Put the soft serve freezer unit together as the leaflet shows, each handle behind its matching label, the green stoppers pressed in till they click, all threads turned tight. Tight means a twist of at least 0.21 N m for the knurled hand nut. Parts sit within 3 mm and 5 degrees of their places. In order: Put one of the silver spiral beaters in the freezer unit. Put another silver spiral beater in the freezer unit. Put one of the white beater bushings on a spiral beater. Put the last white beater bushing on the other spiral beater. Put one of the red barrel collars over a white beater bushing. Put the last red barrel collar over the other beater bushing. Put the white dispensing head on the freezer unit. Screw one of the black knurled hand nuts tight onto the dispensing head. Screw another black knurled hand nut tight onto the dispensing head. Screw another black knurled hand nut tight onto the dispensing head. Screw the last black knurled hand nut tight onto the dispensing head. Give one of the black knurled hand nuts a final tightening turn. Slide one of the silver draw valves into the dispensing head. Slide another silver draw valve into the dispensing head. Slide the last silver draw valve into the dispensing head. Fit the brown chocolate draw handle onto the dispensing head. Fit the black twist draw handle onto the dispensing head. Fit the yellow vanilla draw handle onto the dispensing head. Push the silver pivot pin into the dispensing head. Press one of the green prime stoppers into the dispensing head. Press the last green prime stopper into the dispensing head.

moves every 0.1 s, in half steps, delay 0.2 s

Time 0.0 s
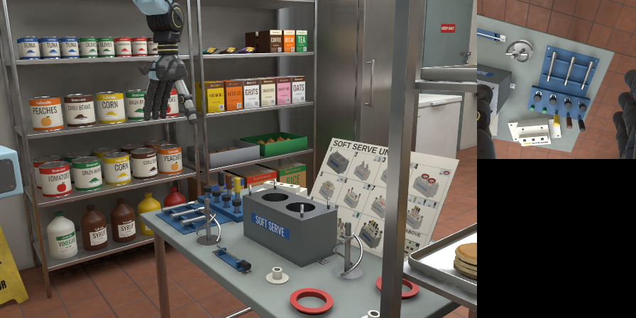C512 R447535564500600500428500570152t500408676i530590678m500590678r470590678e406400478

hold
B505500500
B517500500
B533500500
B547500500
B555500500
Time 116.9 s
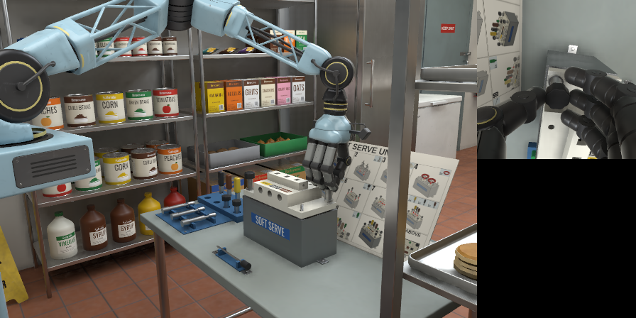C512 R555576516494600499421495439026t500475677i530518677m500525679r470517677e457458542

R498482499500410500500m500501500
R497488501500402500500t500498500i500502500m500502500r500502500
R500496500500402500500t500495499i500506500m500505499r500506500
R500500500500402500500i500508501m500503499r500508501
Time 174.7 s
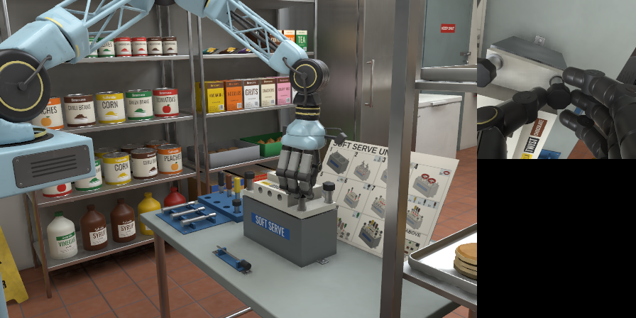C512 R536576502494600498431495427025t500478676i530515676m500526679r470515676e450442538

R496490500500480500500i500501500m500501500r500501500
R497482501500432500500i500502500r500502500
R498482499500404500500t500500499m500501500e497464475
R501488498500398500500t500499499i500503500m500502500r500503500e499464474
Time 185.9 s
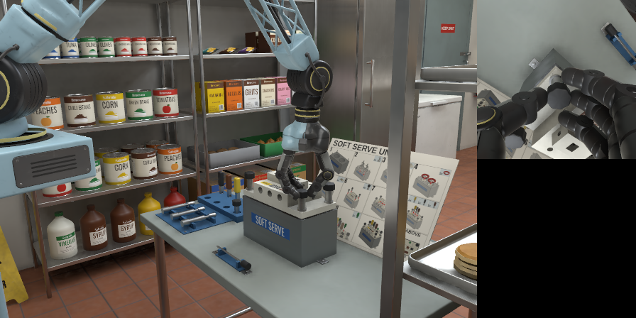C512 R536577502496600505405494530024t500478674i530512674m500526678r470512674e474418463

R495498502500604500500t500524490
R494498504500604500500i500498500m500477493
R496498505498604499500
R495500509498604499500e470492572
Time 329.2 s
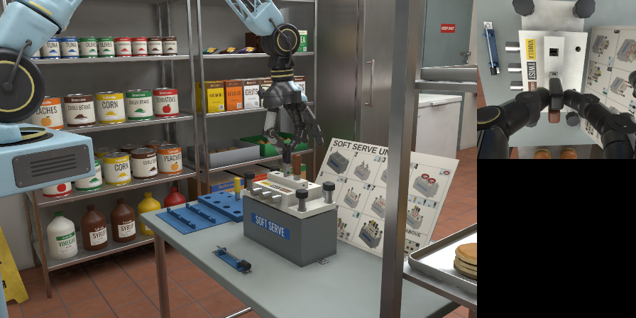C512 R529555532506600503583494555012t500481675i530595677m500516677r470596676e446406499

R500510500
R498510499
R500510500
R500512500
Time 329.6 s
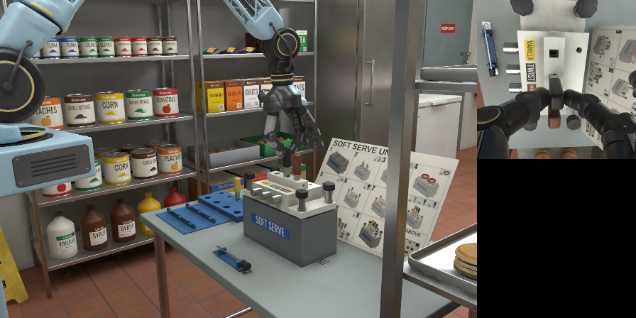C512 R529558532505600503583494555012t500481675i530595677m500516677r470596676e448407499

R500512500
R501510498
hold
hold
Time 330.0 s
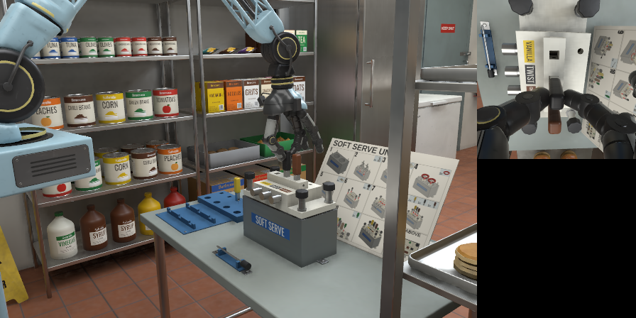C512 R529560533506600503583494555012t500481675i530595677m500516677r470596676e449408500

hold
Rt500511496m500483493r500499500
Rt500502499m500497499r500499500
Rt500499500m500501500r500501500
R497496501r500501500
R495486509t500499500
R489478523t500499500m500500499
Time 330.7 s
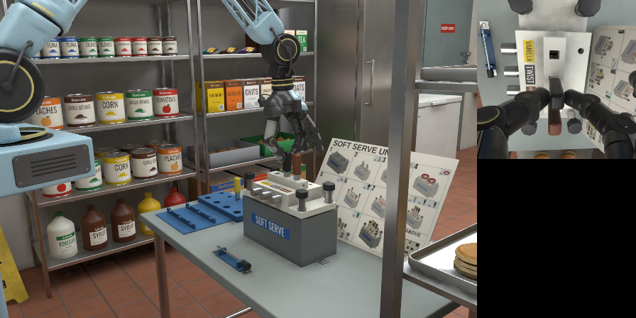C512 R529560532506600503583494555015t500480675i530595677m500518678r470596676e449409500

R475494559t500496500m500503500
R458520595t500492500i500514493m500507500r500513493
R448540617i500517491m500507500r500517490
R447544619t500496500i500516490m500504500r500516490
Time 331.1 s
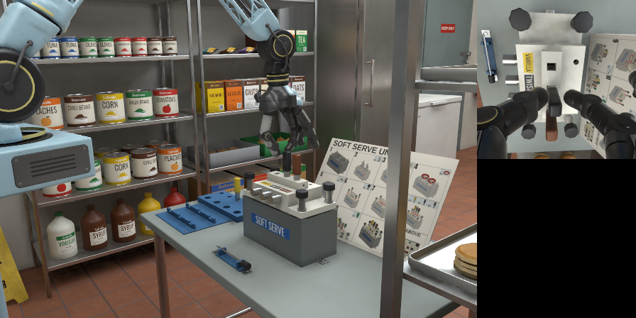C512 R525559540506600504583493555019t500477676i530595676m500520678r470596676e446408502

R448544617i500512491r500514490
R447544619i500511491r500513490
R447546619502498501500i500511491
R445546618i500508494r500505495
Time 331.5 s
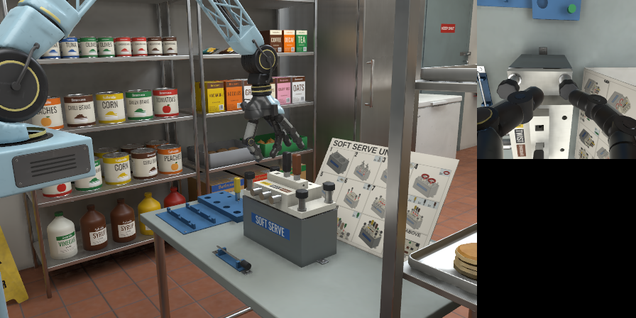C512 R515568565505600503583494555030t500472676i530615665m500525678r470617664e443415516

R448546617e471552575
R447546619r500502498
R448548617
R451548610501498498500
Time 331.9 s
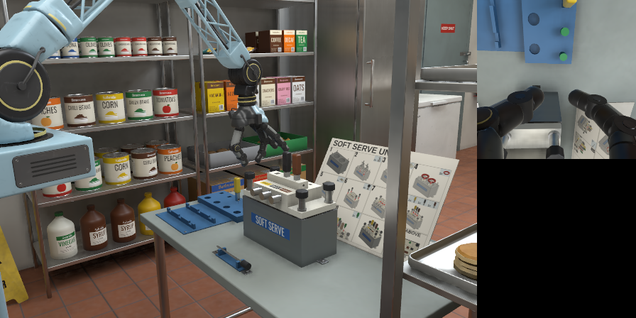C512 R504577589505600503583494555030t500472676i530625657m500525678r470623658e439425532

R457548595
R465546579
R478538551
R489528528
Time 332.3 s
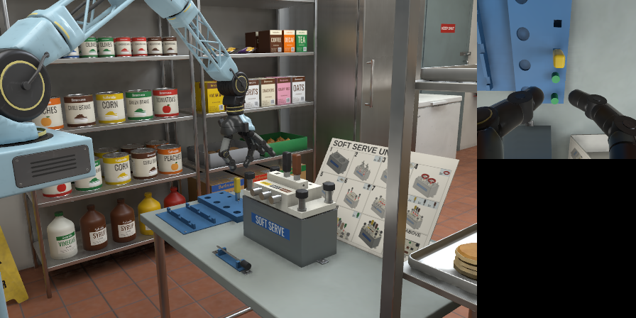C512 R495587611505600503583494556030t500472676i530625657m500525678r470625656e433437546

R496514511
hold
hold
hold
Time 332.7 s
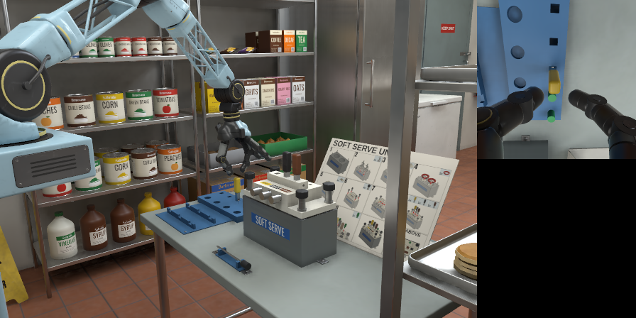C512 R492592617506600503583494556030t500472676i530625657m500525678r470625656e432444551

R501522496502498501500
R501544496t500501500m500499500
R503554497t500505500m500496500
R503540499t500508500m500492500
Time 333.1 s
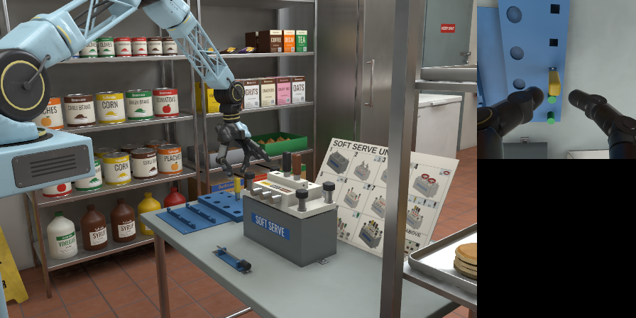C512 R492595616505600504582493557030t500472676i530625657m500525678r470625656e433444551

R501522498t500510500m500490500
Rt500504499i500499501m500494498r500498502
Rt500499500i500500499m500501500r500500501
Rt500506498i500499501m500490496r500497503
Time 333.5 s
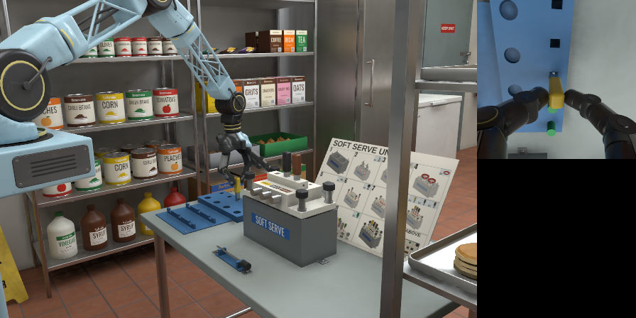C512 R493602616505600504582494557015t500479676i530625657m500518678r470625656e435450552

Rt500514495i500495504m500479492r500494505
Rt500519492i500493505m500472487r500491508
Ri500491507m500474488r500491507
Ri500492506r500493505
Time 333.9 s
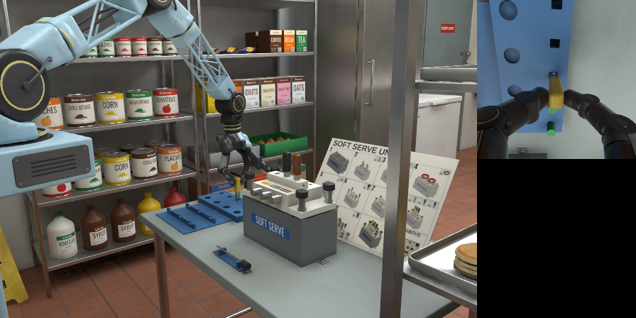C512 R493602616505600504582493557012t500480675i530620661m500516677r470619662e435450552

R500494500i500492505r500494504
R500476500i500492505r500494504
R501452496i500492505r500493504
R507420481500498500500i500492505
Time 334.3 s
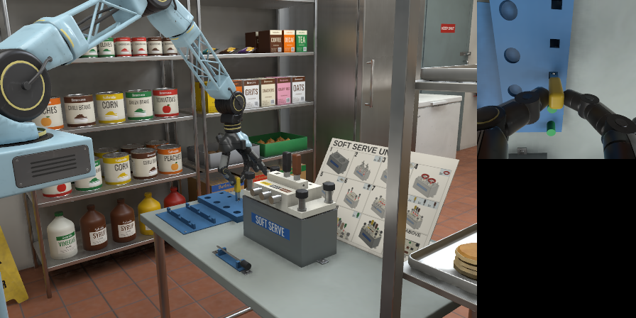C512 R493601616505600504582493557012t500481675i530609669m500516677r470610669e435450552

R515400463i500492504r500495503
R526394439r500495503
R533402421
R540412408i500496502
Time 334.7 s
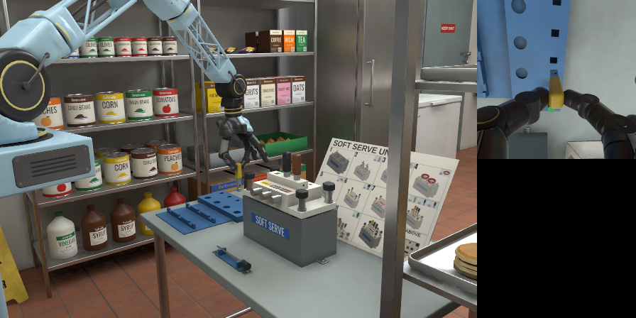C512 R494585611506600505582493557012t500481675i530599674m500516677r470603673e433439547

R542420403
R542426398
R543430396
R543432395
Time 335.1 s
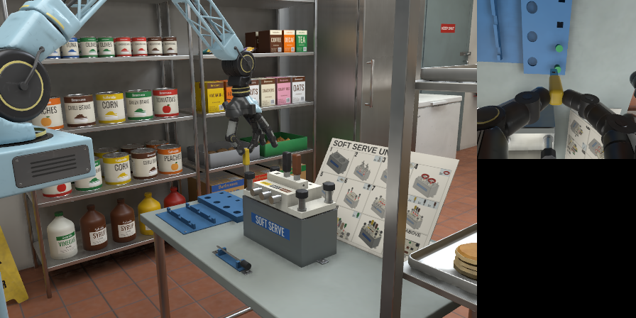C512 R502567592506600505582493557012t500481675i530595676m500516677r470600675e434422532

R546432393497500501500
R546434393
R546436393
R545446391e501466442
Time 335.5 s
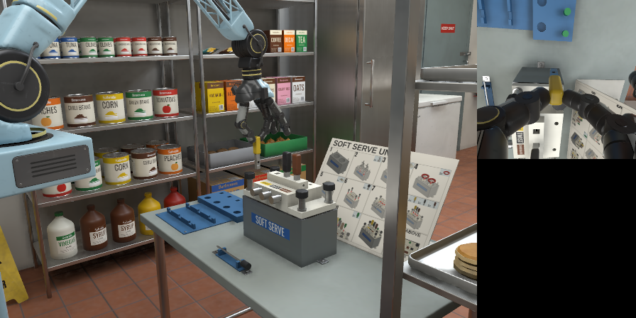C512 R511553571505600504582493557012t500481675i530595677m500516677r470600675e435410517

R545458391
R539490406
R530516428497500501500
R518532460
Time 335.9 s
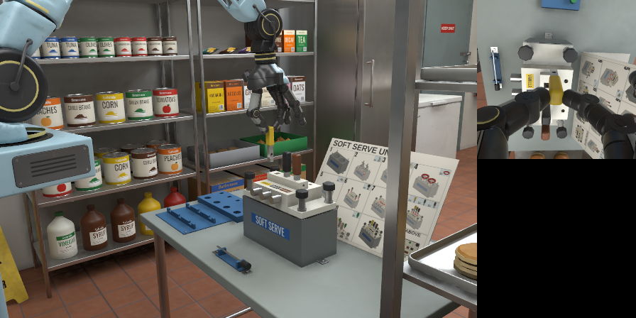C512 R520543548505600504582493557012t500481675i530595677m500516677r470600675e436403504

R508530484
R501518496
hold
hold
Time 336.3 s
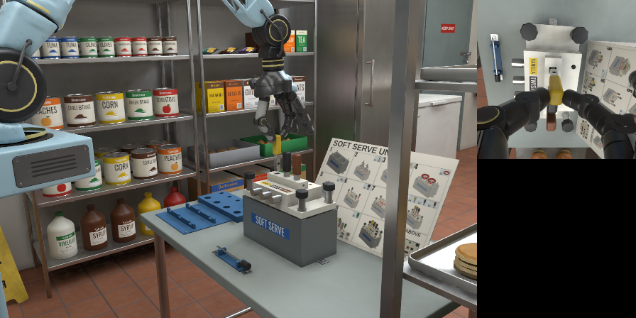C512 R523549541505600503582494558012t500481675i530595677m500516677r470600675e440404501

hold
R500500500
R501504498
R501508498499502502500
R501510496
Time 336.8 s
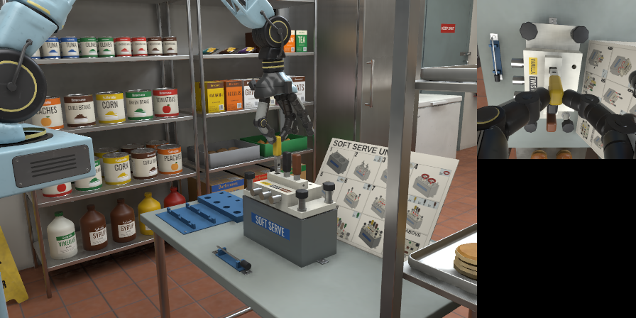C512 R523549541505600503582494558012t500481675i530595677m500516677r470600675e440404501

R503512499
R501512498
R500512500
R500512500
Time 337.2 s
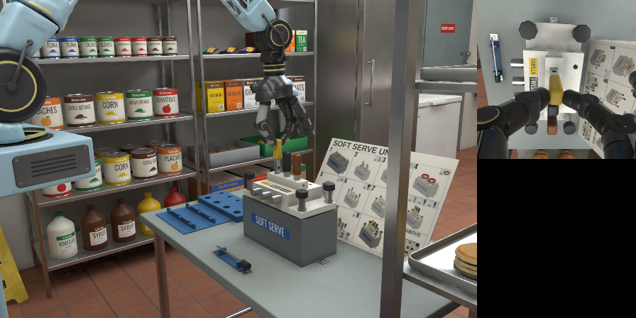C512 R523552540504600503582495557012t500481675i530595677m500516677r470600675e442405502

R500512500
R500512500
R500510500
R500510500
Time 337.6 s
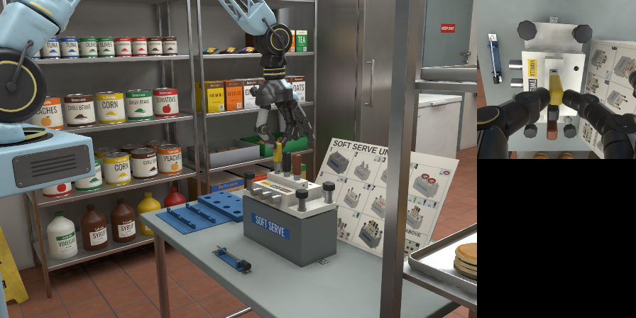C512 R524554540504600503582495557012t500481675i530595677m500516677r470600675e443406503

R500510500
R500512500
R500512500
R501512498
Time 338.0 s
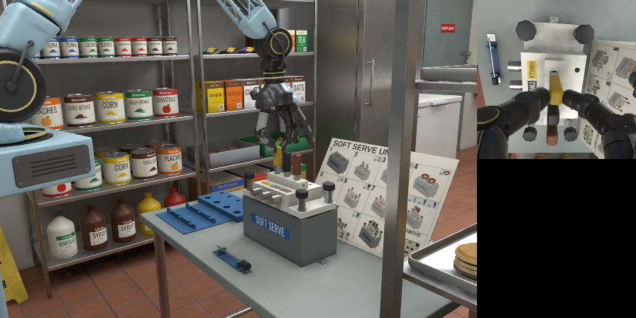C512 R524556540504600503582495557012t500481675i530595677m500516677r470600675e444407504

R501510498
R500512500
R498512499
R500498500
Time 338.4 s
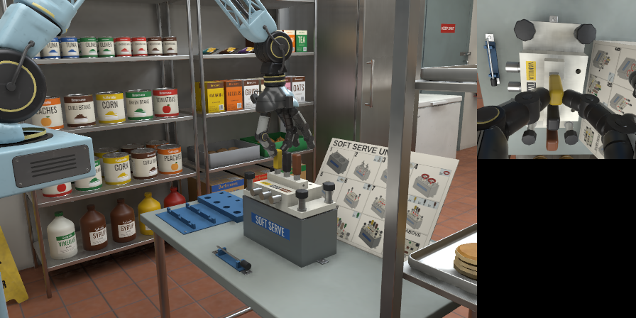C512 R524559540504600503582495557012t500481675i530595677m500516677r470600675e445408504

R500498500
hold
hold
hold
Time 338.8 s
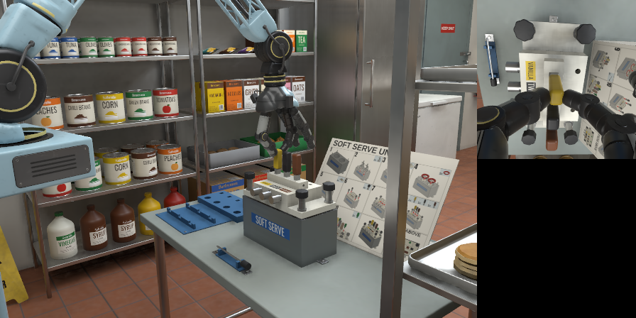C512 R524559540504600503582495557011t500481675i530595677m500516677r470600675e445408504

hold
R500496500
R500492500
hold
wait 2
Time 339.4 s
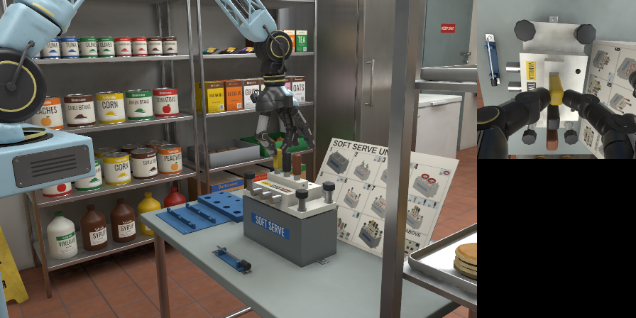C512 R524558540504600503582495557012t500481675i530595677m500516677r470600675e445408504

hold
R498504499502500501500
R497508501
R497512501
R497510503502502501500
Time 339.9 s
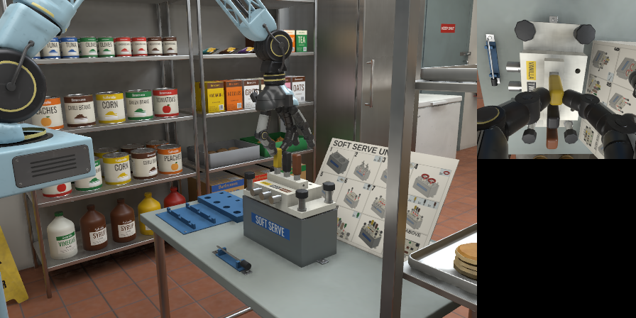C512 R523558540504600503582495557012t500481675i530595677m500516677r470600675e445408504

R500500500500500500500
hold
hold
R498500499
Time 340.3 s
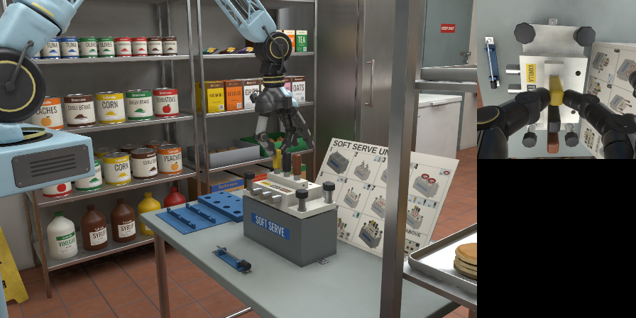C512 R523559541504600504582495556011t500481675i530595677m500516677r470600675e445408504

hold
hold
R500496500
R500492500
hold
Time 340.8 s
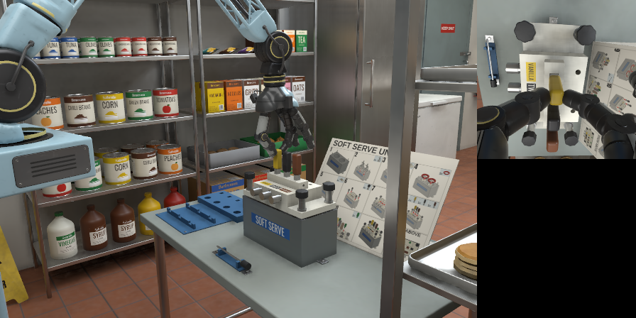C512 R523559540504600504582495557011t500481675i530595677m500516677r470600675e445408504

hold
hold
hold
R497504501502502501500
R497508501
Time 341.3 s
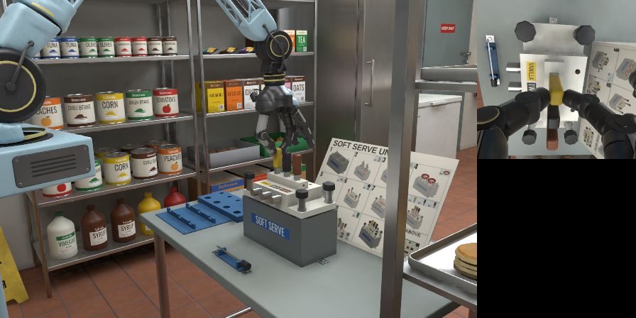C512 R523558540504600504582495557012t500481675i530595677m500516677r470600675e445408503

R497512501
R497510501
R500500500
hold
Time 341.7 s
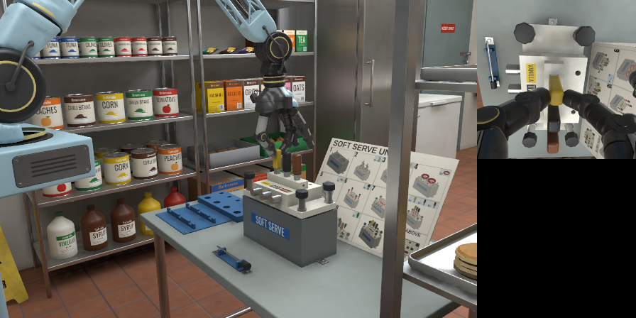C512 R523559541504600505583494556011t500481675i530595677m500516677r470600675e445408503

R501500498
hold
hold
hold
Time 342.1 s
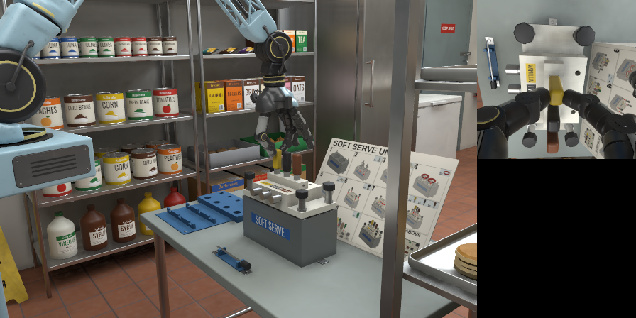C512 R523559541504600504583495556012t500481675i530595677m500516677r470600675e445408503

R500496500
R500492500
hold
hold
hold
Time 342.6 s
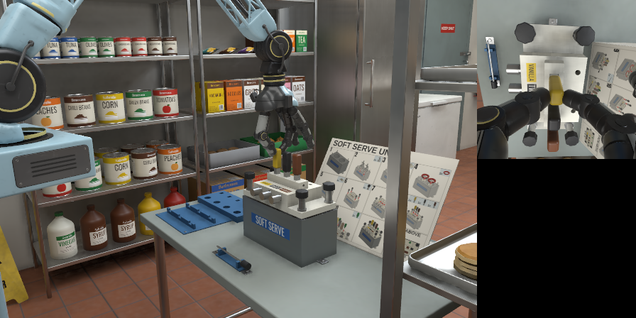C512 R523558541504600504583494556012t500481675i530595677m500516677r470600675e445408503

hold
R497504501
R497508501
R497512501
R499512502
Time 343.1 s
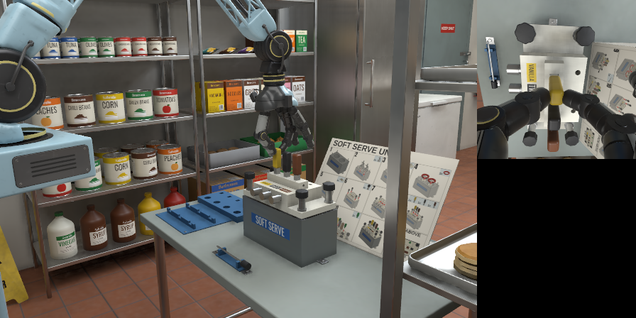C512 R523558541504600505583494556012t500481675i530595677m500516677r470600675e445408503

R500500500
hold
hold
hold
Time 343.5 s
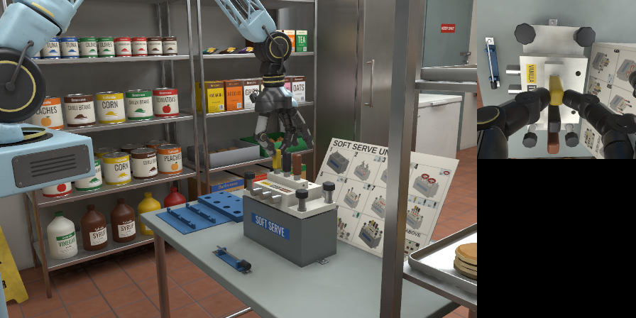C512 R523559541504600504583494556012t500481675i530595677m500516677r470600675e445408503

R500500500
hold
hold
R500496500
R500492500
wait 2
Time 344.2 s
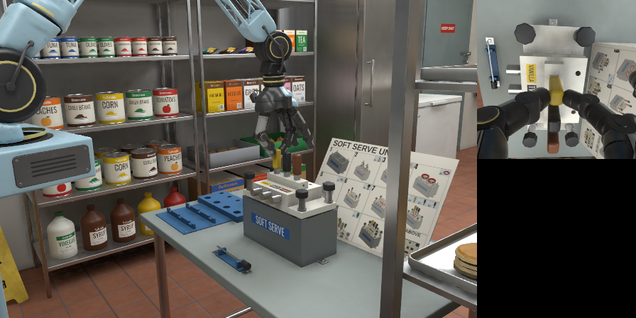C512 R523558541504600504583495556012t500481675i530595677m500516677r470600675e445408503

hold
R500500500
R500504500
R500510500502500501500
R500512500
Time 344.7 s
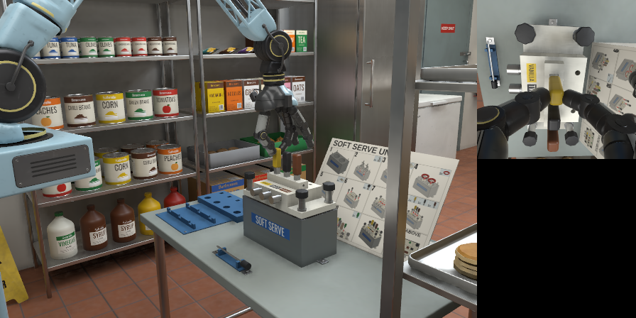C512 R523558541504600504583494556012t500481675i530595677m500516677r470600675e445407503

R500512500
R500500500
hold
R500500500
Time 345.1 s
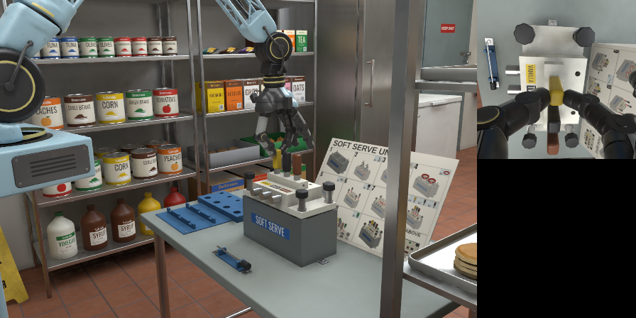C512 R523559541504600505583494556011t500482674i530595677m500516677r470600675e446408503

hold
hold
hold
R498496499
R498492499
